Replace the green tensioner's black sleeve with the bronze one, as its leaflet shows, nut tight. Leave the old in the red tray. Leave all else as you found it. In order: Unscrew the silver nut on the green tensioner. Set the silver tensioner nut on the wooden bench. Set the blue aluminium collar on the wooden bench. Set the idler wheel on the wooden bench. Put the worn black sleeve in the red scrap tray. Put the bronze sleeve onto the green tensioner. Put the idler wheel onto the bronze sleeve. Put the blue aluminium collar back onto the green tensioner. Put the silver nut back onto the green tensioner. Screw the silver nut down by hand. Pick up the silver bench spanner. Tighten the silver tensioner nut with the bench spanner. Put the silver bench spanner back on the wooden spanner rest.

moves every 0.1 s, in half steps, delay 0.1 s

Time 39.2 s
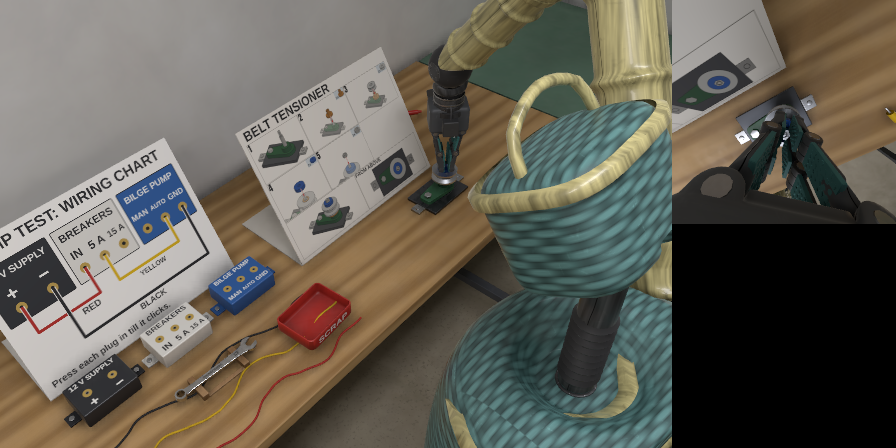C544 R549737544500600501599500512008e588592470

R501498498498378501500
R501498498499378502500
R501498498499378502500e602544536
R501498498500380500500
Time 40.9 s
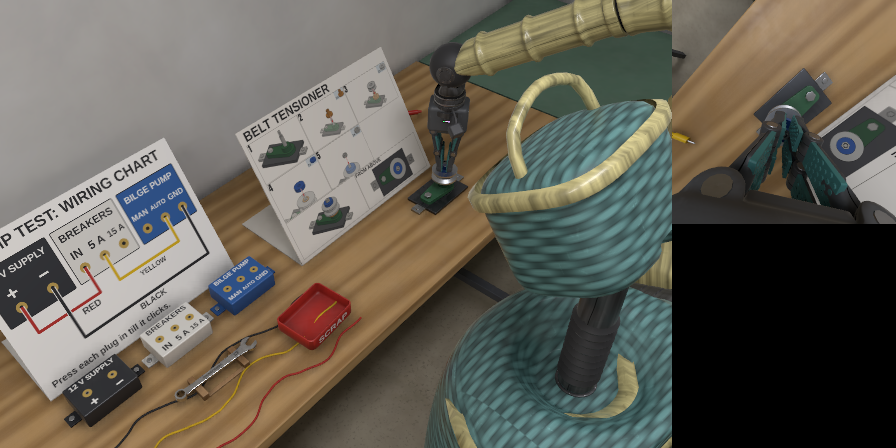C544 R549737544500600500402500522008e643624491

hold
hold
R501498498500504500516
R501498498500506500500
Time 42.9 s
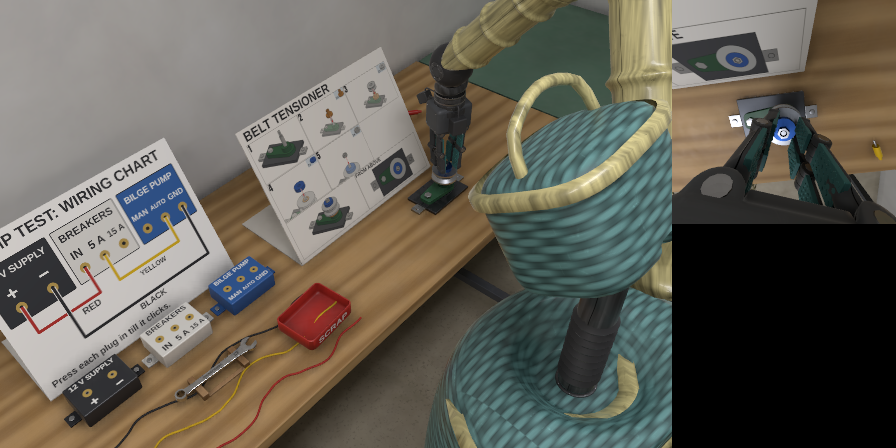C544 R549736544500600500596500527024e597594473

R501498498500616500500
R500500500501616498500e407492468
R500500500501616498500
R500500500500614500500
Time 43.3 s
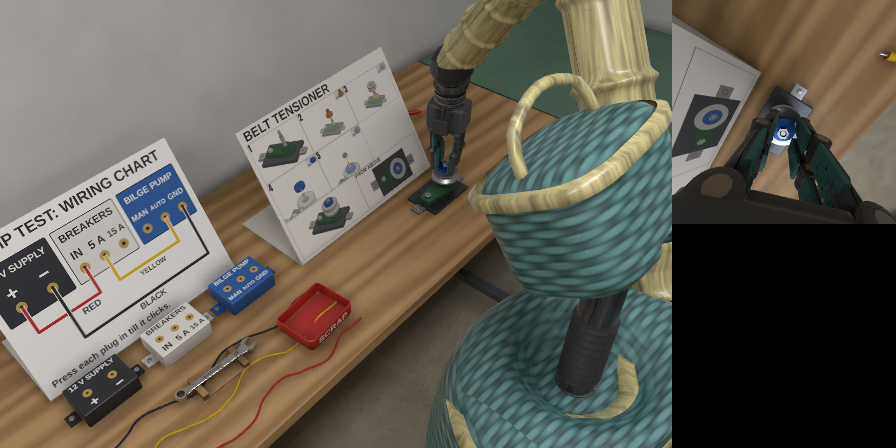C544 R549736544500600500582500443024e577591466

R498498499500598500500
R498498499500576500476
R501500498500544500500
R501502498500518500500
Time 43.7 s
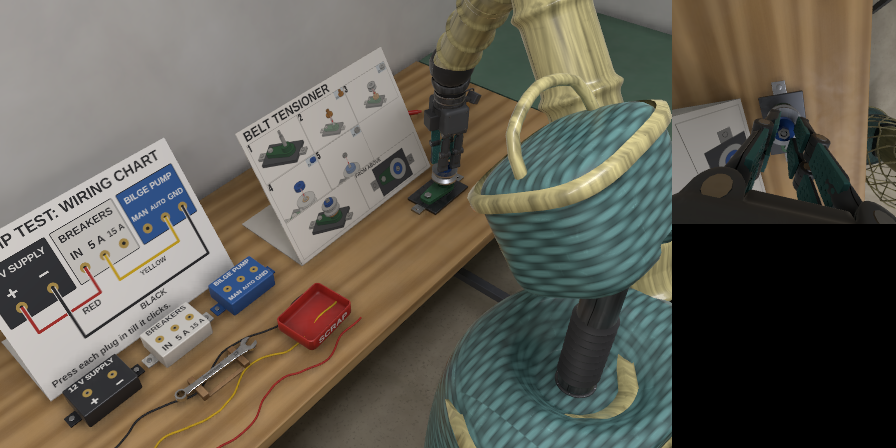C544 R549736544500600500530500405012e560592461

hold
R501500498500496500500
R501500498500456500500
R501500498500408500500
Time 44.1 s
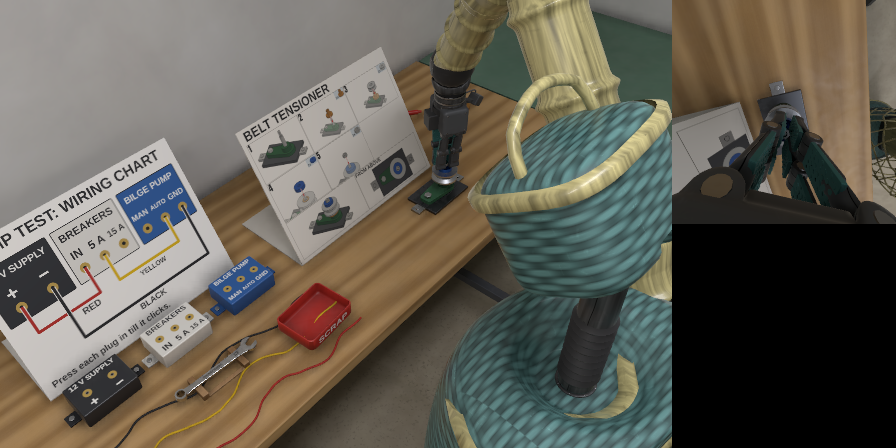C544 R549736544500600500531500405008e558592460

R501500498500384500500e597492533
R501500498498380499500
R501500498498380499500
R501500498499380502500
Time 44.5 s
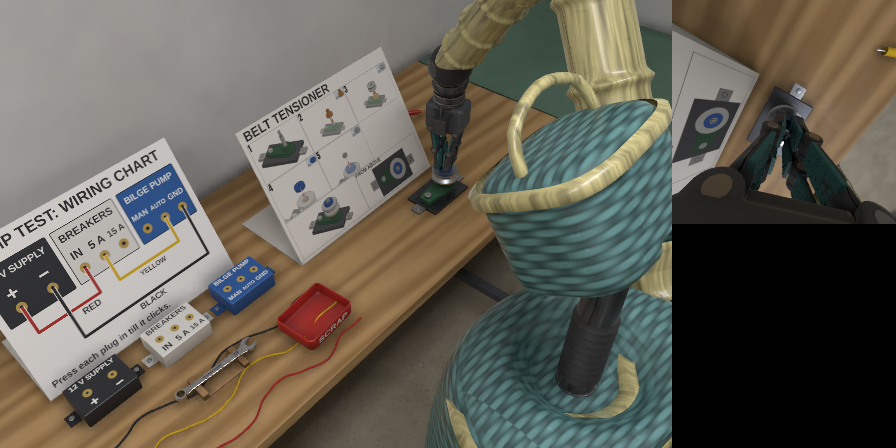C544 R549736544501600500591499458008e575591466

R501500498499380502500e610516537
R501500498498380501500
R501500498498380501500
R501500498498380501500
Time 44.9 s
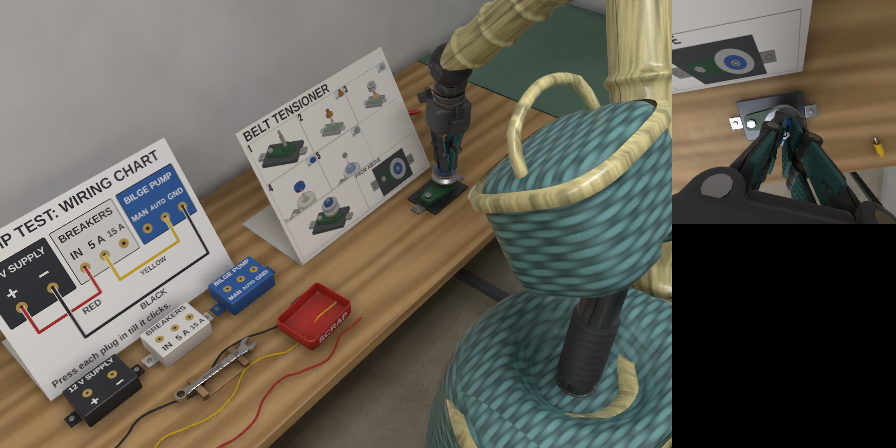C544 R549736544501600500590499544008e596593473

R501500498499382502500
R501500498499380502500e597548537
R501500498498380499500
R501500498498380501500e589560537
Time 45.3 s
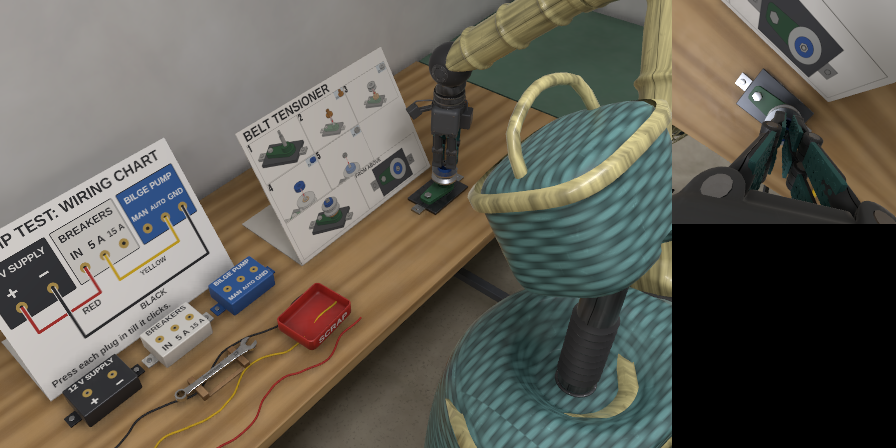C544 R549736544500600500523499597008e615601480

R501500498499380502500
R501500498499382502500e576562533
R501500498500382500500
R499500498500386500500e559560526
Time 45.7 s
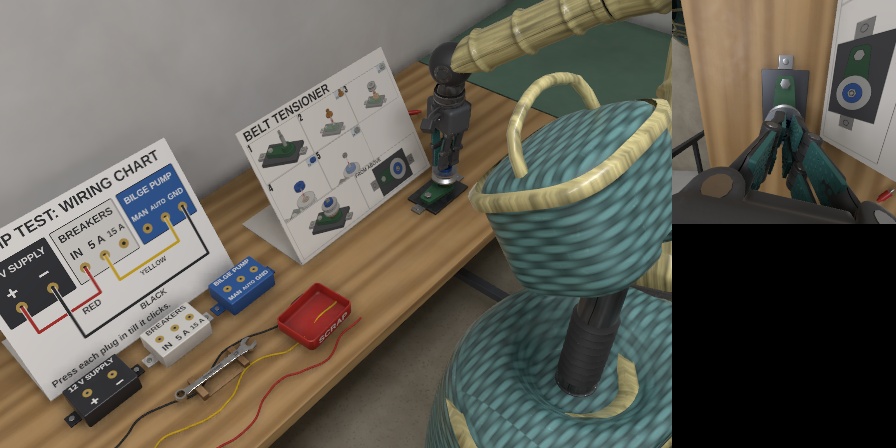C544 R549736544500600500439500579008e632613487

R499500498498402501500
R501500498498422501516
R501500498500456500500
hold
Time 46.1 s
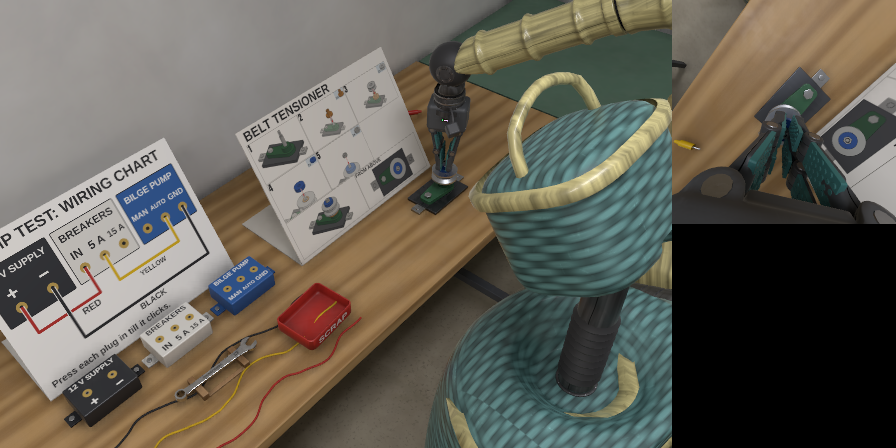C544 R549736544500600500403500526012e642623491

hold
R498500499500504500500
R498500499500540500500
R498498499500584500500e470466487
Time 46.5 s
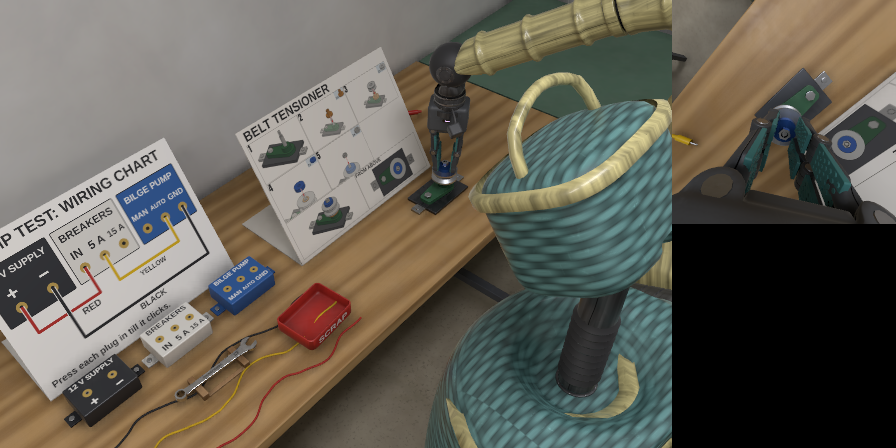C544 R549737544500600500404500528024e642624491

R499496498500608500500
R501498498500614500500
R500498500500616500500
R498498499500618500500e435446473
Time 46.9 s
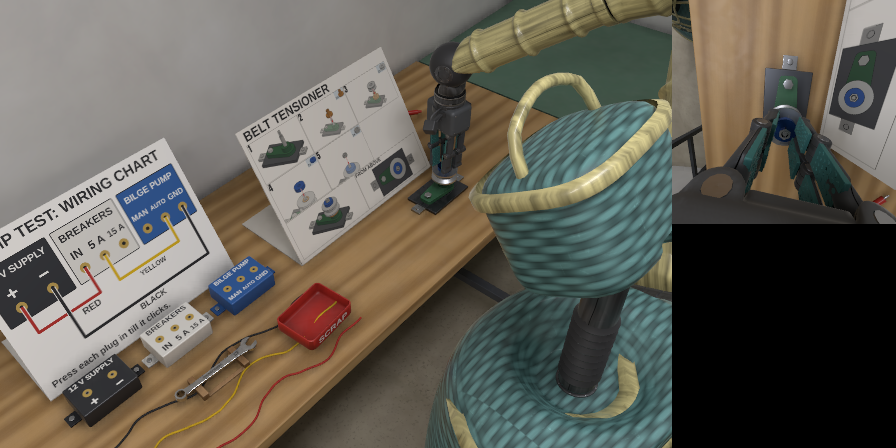C544 R549736544500600500452500588024e633614487

R499498498500620500500
R501500498500620500500
R500498500501620498500e416452467
R500498500501620498500
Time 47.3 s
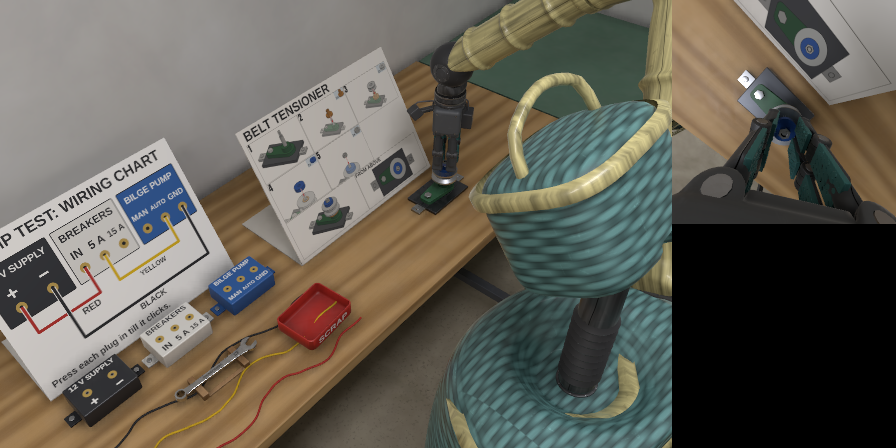C544 R549736544500600500538500592024e618603481

R501500498500620500500
R501500498500620500500
R498498499500620500500
R498498499500620500500e407480468
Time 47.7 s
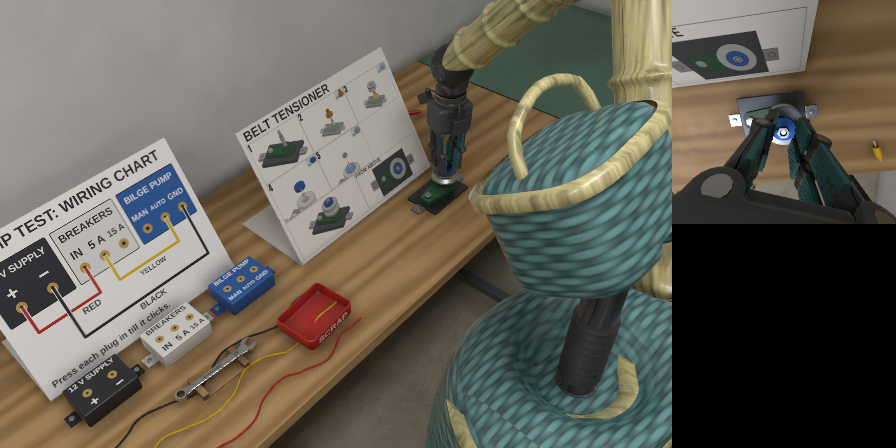C544 R549736544500600500596500528024e598594473

R500498500500620500500
R500500500501620498500
R498500499499620498500
R499498498500620500500e408502471
